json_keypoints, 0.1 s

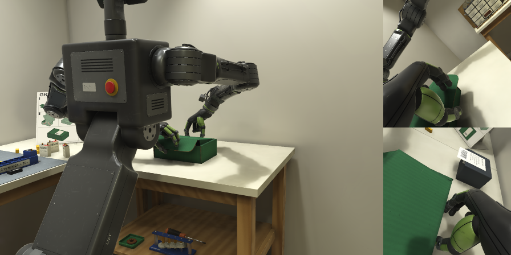R 511 2 864, -22 -3 -97, 12 99 -6, 49, tips 15 15 124, 23 78 125, 6 80 125, -10 40 66, -21 39 59. L 311 5 872, 19 -55 -81, -10 81 -57, 42, tips 19 -17 125, 23 -74 126, 7 -74 125, -10 -40 63, -21 -39 57. Base. Camera -774 -676 1184, 87 47 -18, 47 -88 -3
{"right": {"points": [537.9, 5.5, 981.1, 506.9, -32.7, 866.2, 515.3, 36.1, 862.1], "thumb": [14.7, 14.5, 124.2], "index": [23.1, 78.2, 125.1], "middle": [5.8, 79.6, 125.2], "ring": [-9.8, 39.7, 65.7], "little": [-21.0, 39.1, 59.3]}, "left": {"points": [287.4, 71.2, 969.7, 307.7, 30.5, 854.3, 314.0, -20.1, 890.1], "thumb": [19.4, -16.7, 124.9], "index": [23.3, -74.2, 125.8], "middle": [6.5, -73.7, 125.5], "ring": [-9.5, -40.5, 63.3], "little": [-21.3, -39.1, 57.2]}, "base": [0.0, 0.0, 0.000]}

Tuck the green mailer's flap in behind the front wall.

{"right": {"points": [535.4, 2.9, 979.5, 503.0, -32.3, 864.1, 511.9, 36.7, 861.6], "thumb": [15.1, 14.9, 124.3], "index": [25.9, 78.5, 125.2], "middle": [5.8, 79.9, 125.2], "ring": [-9.9, 39.6, 65.2], "little": [-20.7, 39.2, 59.5]}, "left": {"points": [294.0, 69.9, 982.7, 315.1, 29.4, 867.5, 320.9, -21.5, 903.3], "thumb": [10.2, -16.9, 124.4], "index": [23.4, -73.4, 125.4], "middle": [6.5, -74.2, 125.5], "ring": [-9.5, -40.4, 64.9], "little": [-21.3, -39.1, 58.5]}}
